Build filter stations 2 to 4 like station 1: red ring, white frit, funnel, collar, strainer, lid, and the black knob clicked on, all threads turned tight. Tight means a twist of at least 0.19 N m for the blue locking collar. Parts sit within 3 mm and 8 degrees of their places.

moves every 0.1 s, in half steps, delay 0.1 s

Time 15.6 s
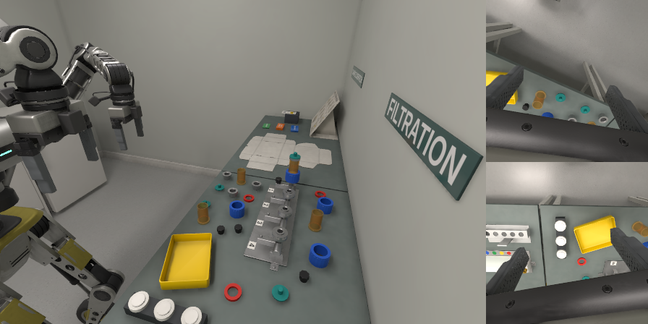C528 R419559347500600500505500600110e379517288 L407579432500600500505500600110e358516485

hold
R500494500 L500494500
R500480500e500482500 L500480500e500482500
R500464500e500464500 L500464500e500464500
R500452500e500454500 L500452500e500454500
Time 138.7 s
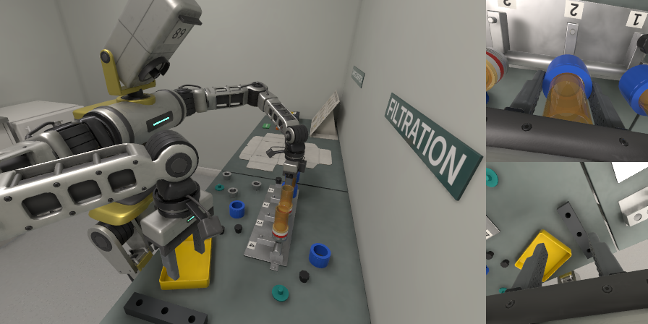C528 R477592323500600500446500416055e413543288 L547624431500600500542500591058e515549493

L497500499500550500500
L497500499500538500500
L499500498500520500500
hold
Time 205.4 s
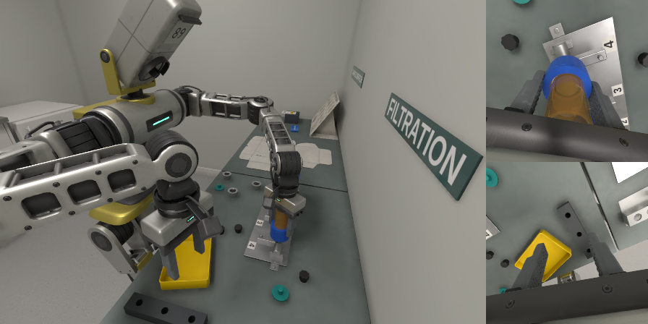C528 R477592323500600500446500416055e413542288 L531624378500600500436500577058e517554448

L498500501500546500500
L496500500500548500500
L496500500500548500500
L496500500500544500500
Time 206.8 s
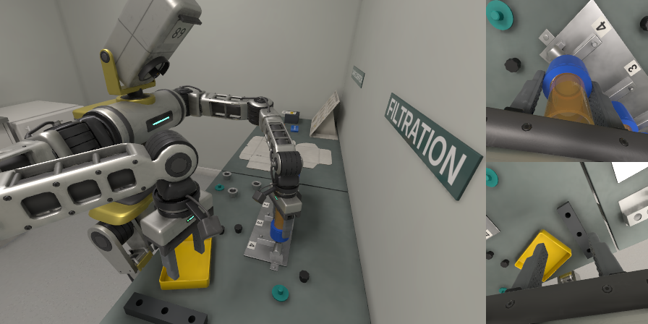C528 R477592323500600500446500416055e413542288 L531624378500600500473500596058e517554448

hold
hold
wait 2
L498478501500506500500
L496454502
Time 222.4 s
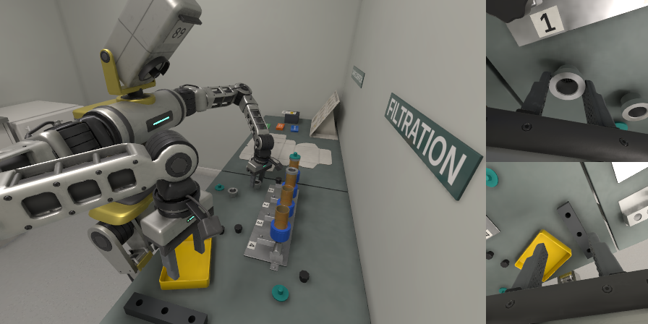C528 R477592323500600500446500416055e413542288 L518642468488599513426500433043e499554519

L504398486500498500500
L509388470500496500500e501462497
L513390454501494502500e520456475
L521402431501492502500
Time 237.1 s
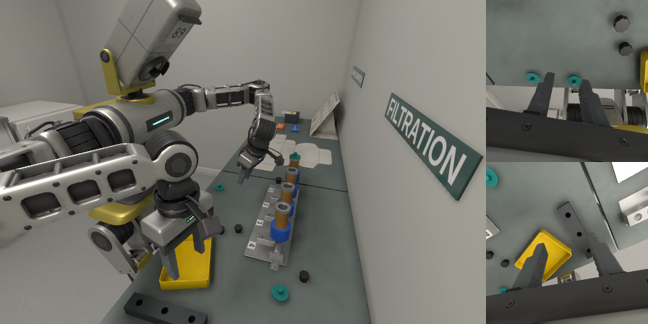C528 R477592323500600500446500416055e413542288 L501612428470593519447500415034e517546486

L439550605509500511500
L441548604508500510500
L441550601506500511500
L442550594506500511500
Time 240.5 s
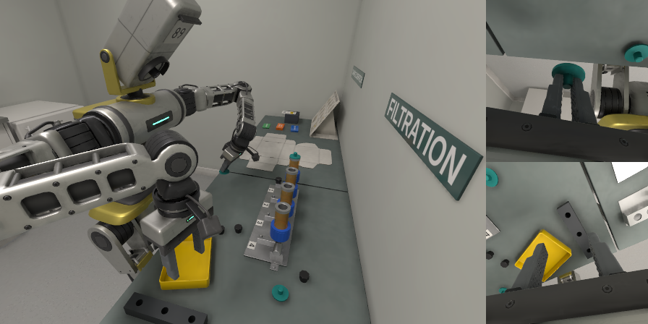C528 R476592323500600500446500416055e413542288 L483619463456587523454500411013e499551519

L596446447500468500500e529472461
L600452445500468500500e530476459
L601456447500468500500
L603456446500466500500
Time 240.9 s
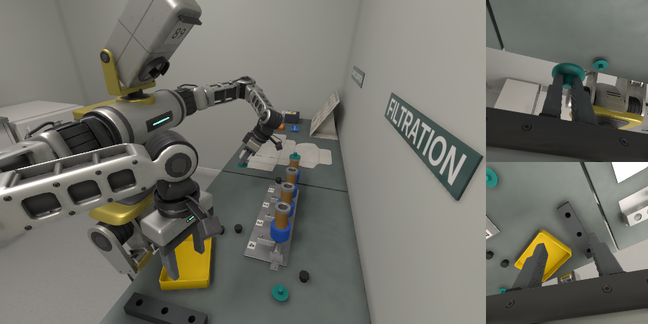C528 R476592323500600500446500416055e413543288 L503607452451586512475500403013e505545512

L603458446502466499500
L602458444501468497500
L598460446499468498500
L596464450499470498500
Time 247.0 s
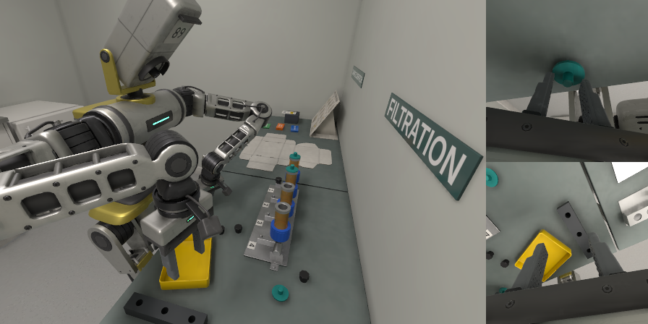C528 R477592323500600500446500416055e413542288 L464645437477594525426500432035e518565475

hold
hold
L500500500500500500473
hold
hold
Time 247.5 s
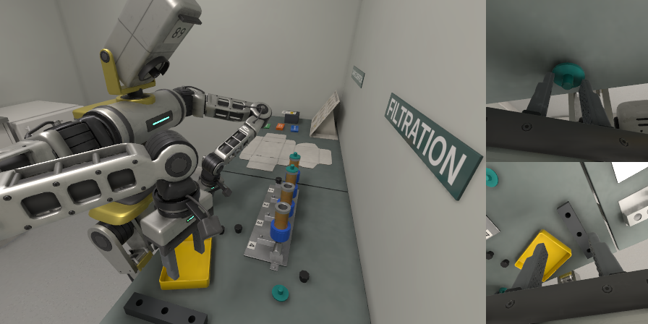C528 R477592323500600500446500416055e413542288 L464645437477594525426500432015e518566475

hold
hold
hold
L500478500500500500504
L502452499
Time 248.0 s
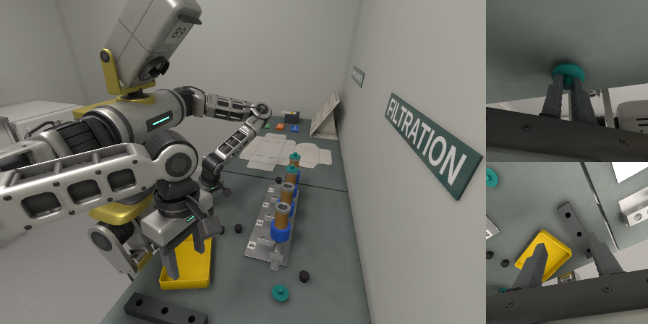C528 R477592323500600500446500416055e413542288 L464645437477594525426500432013e518566475

L511422494500498500500
L522402490e505430518
Re500502500 L540398482500494500500e501422522
L559404474500492500500
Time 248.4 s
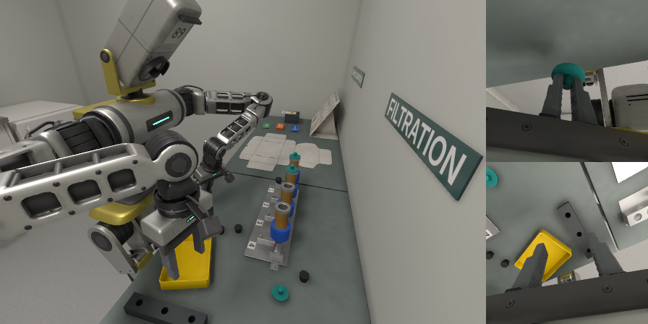C528 R477592323500600500446500416055e413542288 L467628435477594524427500432013e519556478

L579418465501490502500
L593434458501488502500
L602446453502486499500
L606452453502484499500
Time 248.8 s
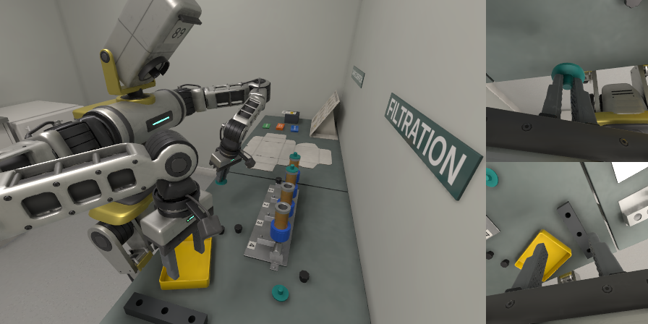C528 R477592323500600500446500416055e413542288 L484611428474594523433499426013e518544483

L608454452500484500500
L608456452499486498500
L608456452499486498500
L608458452500486500500e502480449
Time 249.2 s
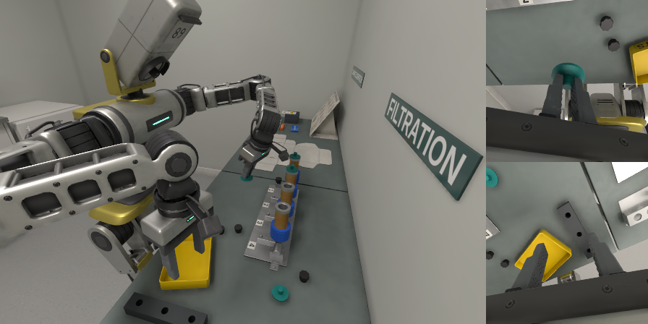C528 R477592323500600500446500416055e413542288 L508601418472594520442500419013e518540479

L606460453499486498500e500482443
L600466454501486497500
L586478462501488497500
L569494469499490498500
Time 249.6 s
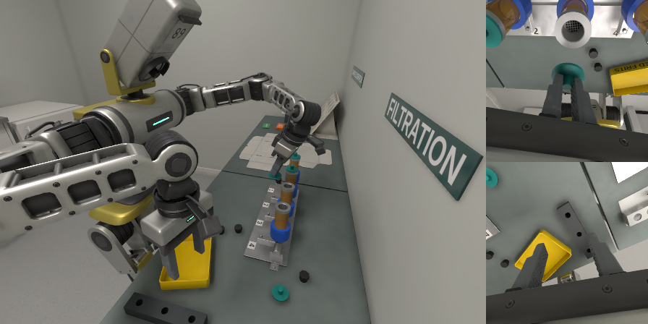C528 R476592323500600500446500416055e413543288 L529593408470594517450500413013e518537468

L544510480499494498500
L522520490
L508516498
L502508499
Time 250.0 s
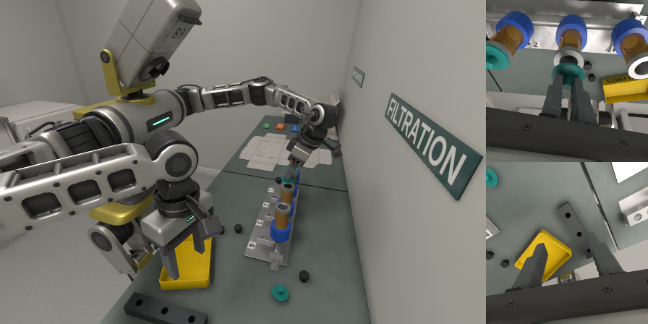C528 R477592323500600500446500416055e413543288 L538595405470594516454500411013e518540459

L500502500
hold
hold
L500506500
L500510500
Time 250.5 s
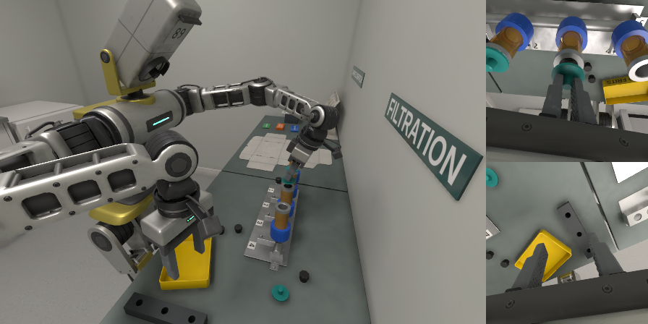C528 R477592323500600500446500416055e413543288 L538596405470594516454500411013e518540459

L501514502
L501514502
L500518500
L500520500
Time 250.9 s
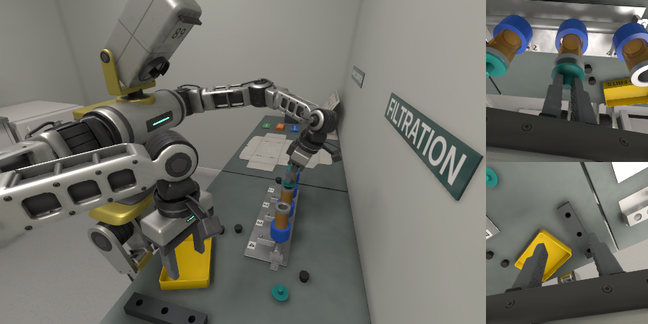C528 R477592323500600500446500416055e413543288 L538598405470594515454500411013e519541459

hold
L500504500
hold
hold
L500500500500500500519
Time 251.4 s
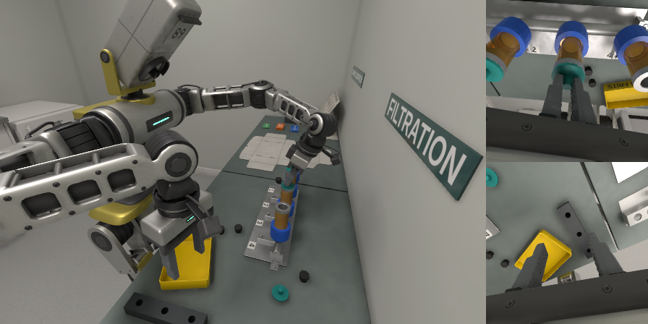C528 R476592323500600500446500416055e413543288 L538601405470594516454500411013e519542459

hold
hold
hold
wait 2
L508480493
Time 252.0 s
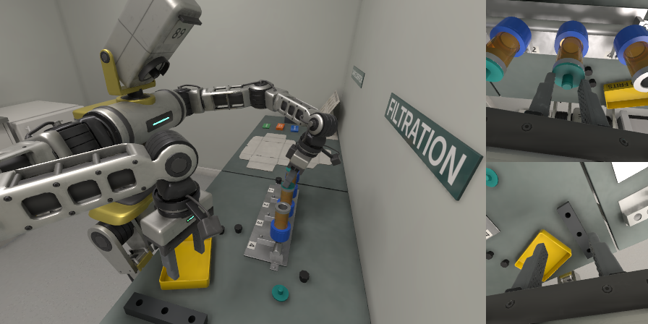C528 R477592323500600500446500416055e413543288 L538601405470594516454500411032e519542459

L515462482499500498500
L521464459495504491500
L524484436491508484500
L524510411487510477500
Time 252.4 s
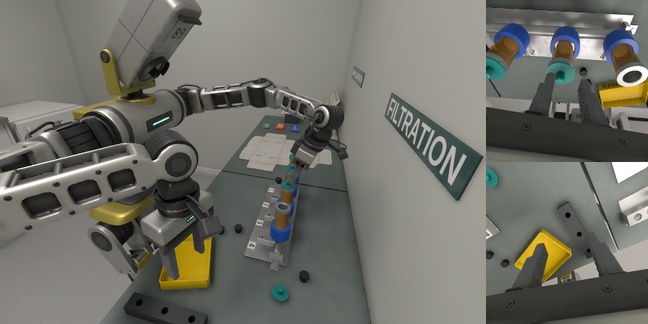C528 R476592323500600500446500416055e413543288 L541595399474596514452500412032e518540454

L520534395483512473500
L513552390482514471500
L506560391479514470503
L495564395477514467500
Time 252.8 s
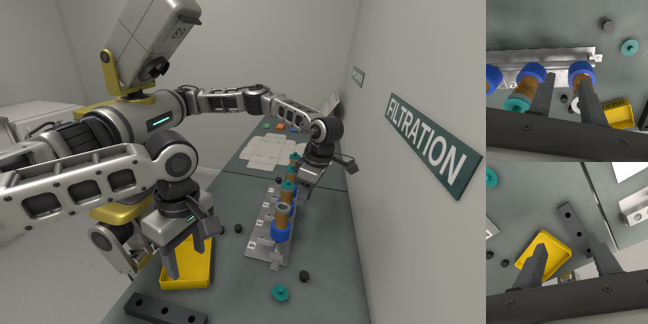C528 R477592323500600500446500416055e413543288 L545602378494600504444500417032e514543440

L483566400474516466500
L469568407473518467500
L458568416471516468500
L445568425472516470500
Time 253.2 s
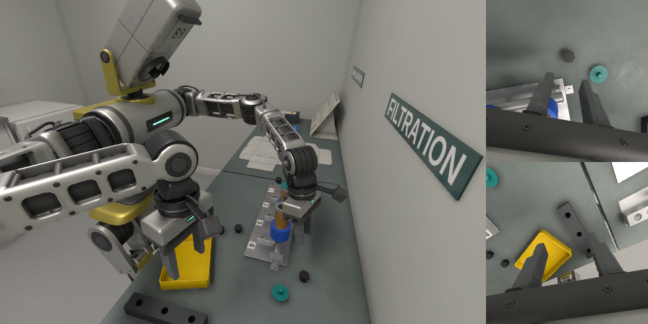C528 R477592323500600500446500416055e413543288 L540617355520597483434501425035e511550433

L437566436471516473500
L443564451475514480500
L458560466482510485500
L478550480490506490500
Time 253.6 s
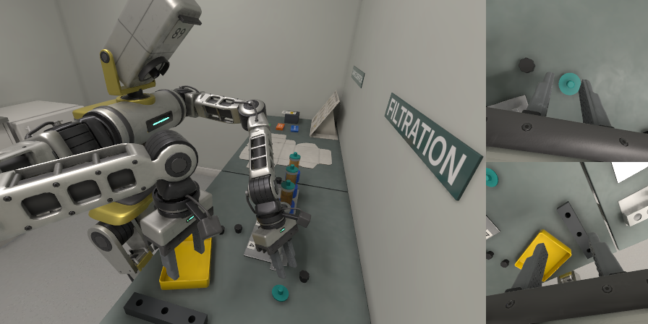C528 R476592323500600500446500416055e413543288 L530629345532589467427500431035e510553431

L489536492e493516492
L499518498e496506497
L500506500e498500501
Le499498498
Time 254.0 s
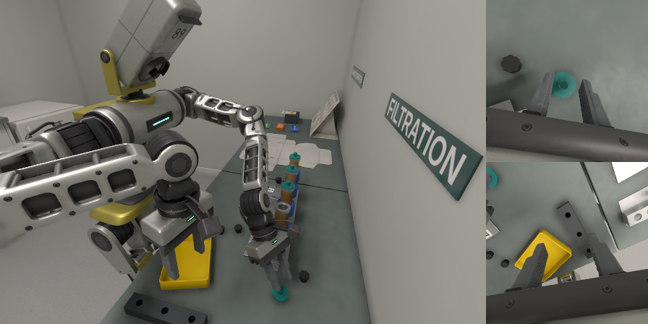C528 R477592323500600500446500416055e413543288 L528636343534587463426500432035e508557428

hold
hold
L501522502
L502542504
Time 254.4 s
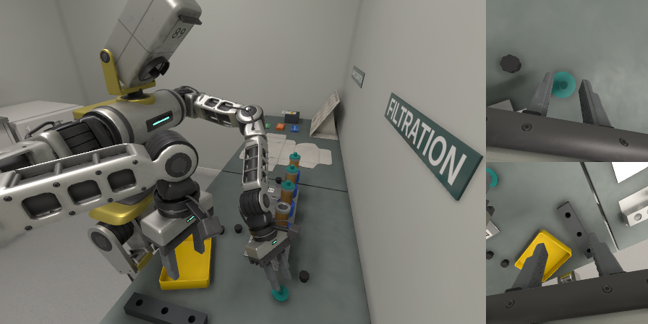C528 R476592323500600500446500416055e413543288 L528636343534587463426500432035e508557428

L501544502
L500532500
L500518500
L501508502
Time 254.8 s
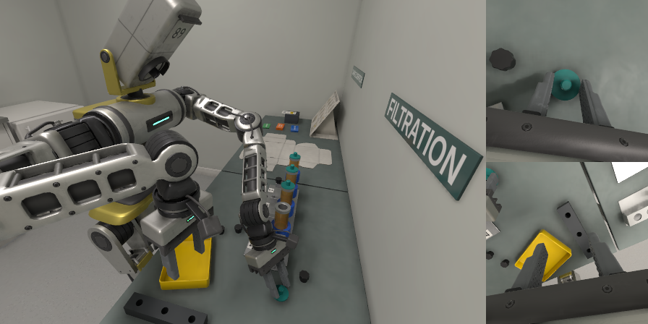C528 R477592323500600500446500416055e413543288 L528644343534587463426500433035e507562427

hold
L500502500
hold
L500500500500500500473
hold
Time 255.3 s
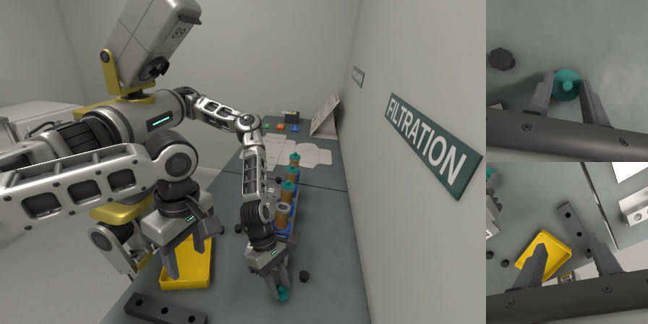C528 R477592323500600500446500416055e413543288 L528645343534587463426500432035e507563427

hold
hold
hold
hold
L500476500500500500504
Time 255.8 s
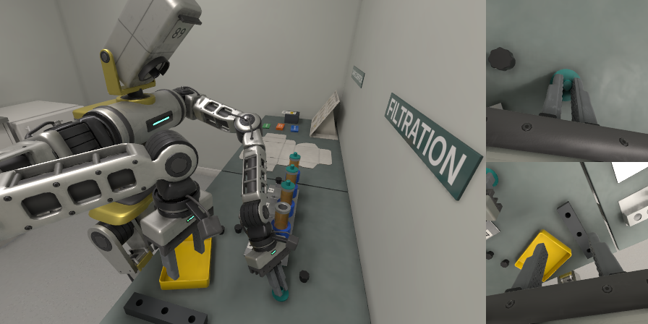C528 R477592323500600500446500416055e413543288 L528645343534587463426500433013e507563427

L500448500
L501416502
L500394504498498501500
L499382510
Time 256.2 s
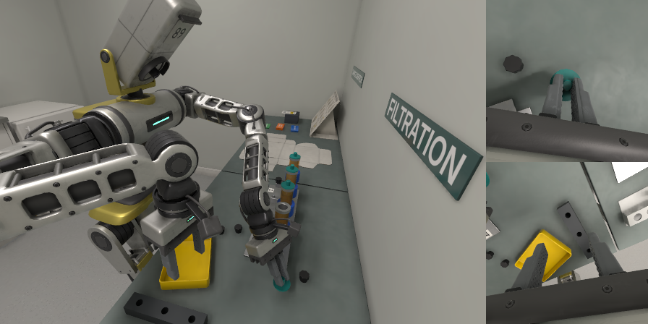C528 R477592323500600500446500416055e413543288 L528632344534586463426500432013e509557429

L500380516501496502500e510420526
L500380525503494501500
L499384539500492500500
L499402560500488500500
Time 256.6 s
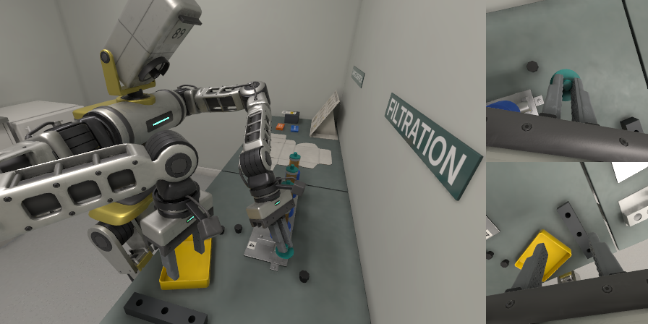C528 R476592323500600500446500416055e413543288 L528603349535586464429500429013e512536438

L501424580500484500500
L499458597500480500500
L499486606501478502500e509466579
L499502597501480502500e506476570
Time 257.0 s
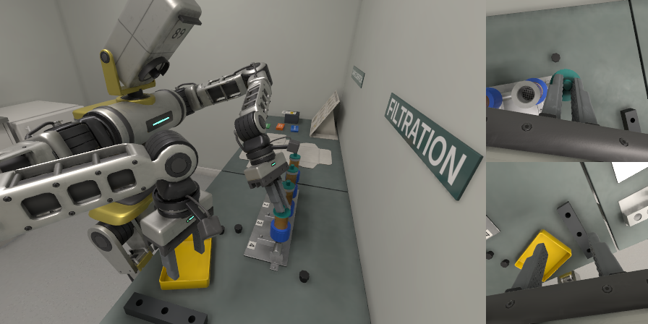C528 R477592323500600500446500416055e413543288 L527593366540586468438500422013e513527450

L500508578501484502500
L500514550502490499500
L500514525502494499500
L500510509
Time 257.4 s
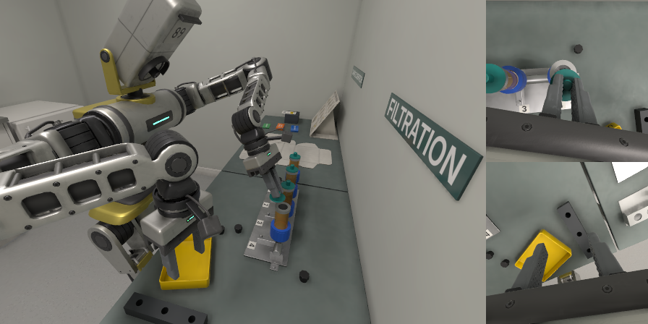C528 R477592323500600500446500416055e413542288 L527594380542586473446500416013e514524463

hold
hold
hold
L510502492
L518504488
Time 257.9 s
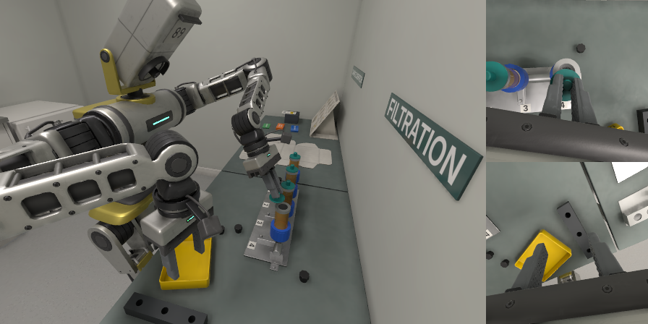C528 R476592323500600500446500416055e413542288 L527595380542586473446500416013e515525463

L521508488
L516510491
L509510495
L504510498
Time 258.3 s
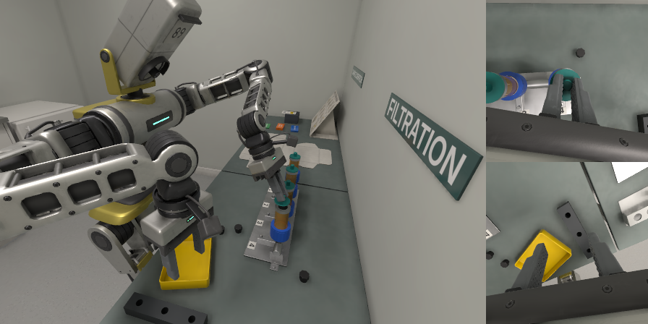C528 R477592323500600500446500416055e413542288 L531596378542587473446500416013e515526461

L502514499
L502518499
L500514500
hold
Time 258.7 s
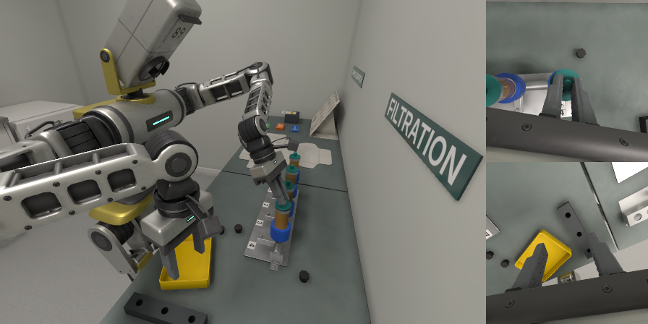C528 R477592323500600500446500416055e413542288 L531600378542586473446500416013e516529460

hold
hold
L500500500500500500519
hold
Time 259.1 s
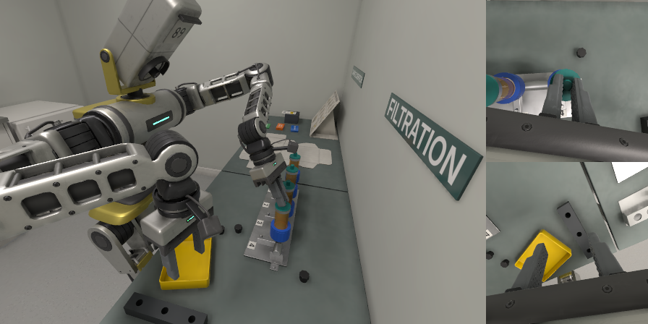C528 R477592323500600500446500416055e413542288 L531600378542586473446500416015e516529460

hold
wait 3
L489482506
L478470514500498500500
L463480527500494500500e493476516
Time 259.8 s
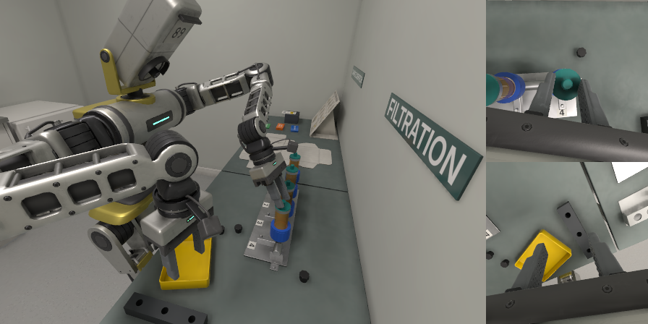C528 R477592323500600500446500416055e413542288 L530598379542586473446500416032e515527462

L450506537500490500500e494482510
L440542544500486500500e500502500
L436570549501484502511e508522489
L434590550501484502500e512542475
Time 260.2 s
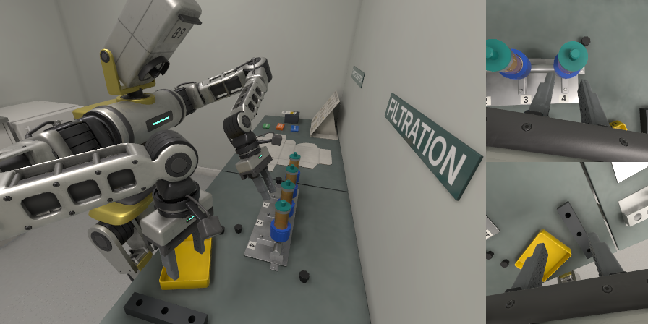C528 R476592323500600500446500416055e413543288 L519602387545586476453500412032e515527462

L437594548500482500500e511550466
L441596546500482500500e511562462
L447592541500484500500e507570459
L457584533500488500500e507566467
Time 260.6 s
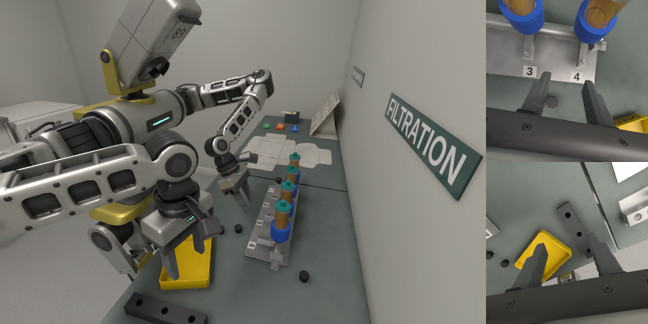C528 R476592323500600500446500416055e413543288 L507619396547586482463500407043e517535457

L468572525500490500500e500562470
L483554514
L494538506501498502500
L500518500
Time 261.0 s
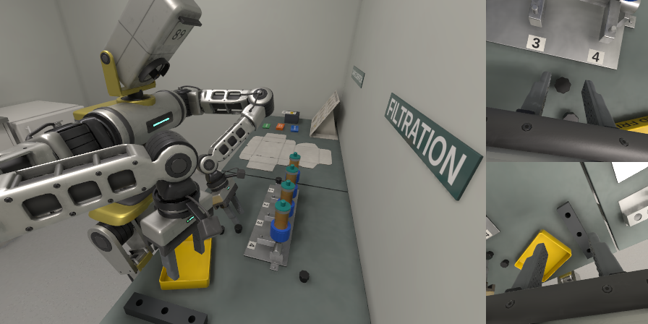C528 R476592323500600500446500416055e413543288 L500635401548586485470500405043e518548451

hold
hold
hold
L501522502
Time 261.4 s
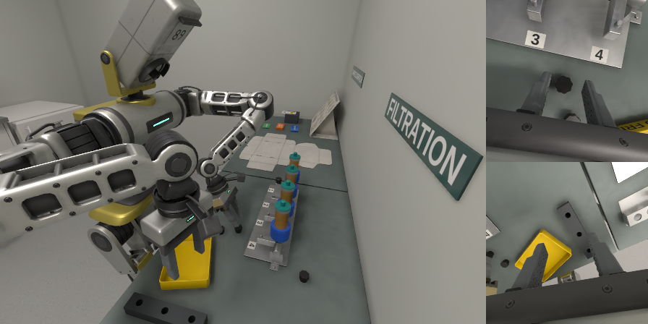C528 R477592323500600500446500416055e413543288 L500637401547587485470500405043e518550451

L499544503
L498546501
L500534500e497518490
L500520500e499506494
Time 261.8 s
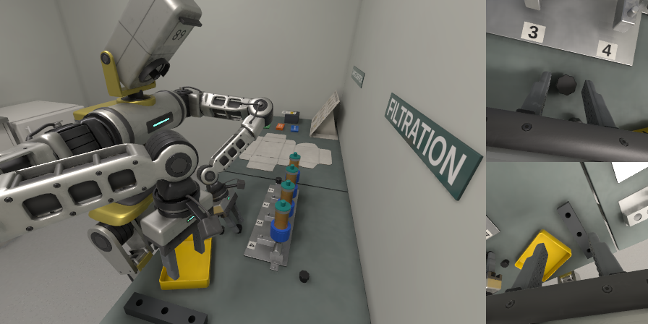C528 R477592323500600500446500416055e413543288 L500645401547587485470500405043e517556449

hold
L500502500
L500500500500500500469
hold
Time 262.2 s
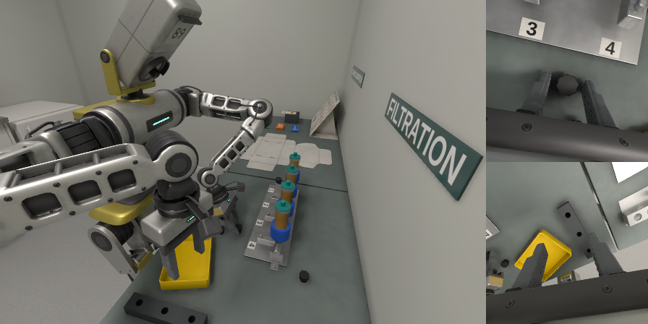C528 R476592323500600500446500416055e413543288 L500647401547587485470500405040e517557449

hold
hold
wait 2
L501480502
L507460508
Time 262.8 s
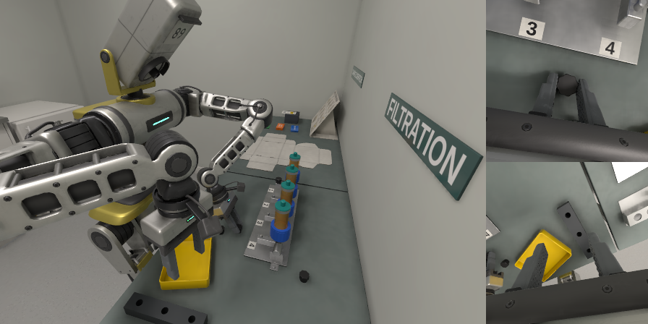C528 R477592323500600500446500416055e413543288 L500646401547587485470500405026e517557449

L525448529500498500500
L546444555500496500500e511438574
L564446574500494500500e509442612
L572450586500494500500e499472651
